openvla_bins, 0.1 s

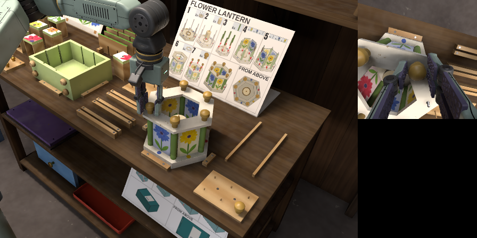R -77 -33 874, -5 77 64, -92 -29 28, 32. Camera 701, 4 -77 -64

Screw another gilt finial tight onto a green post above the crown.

128 128 128 130 93 100 68
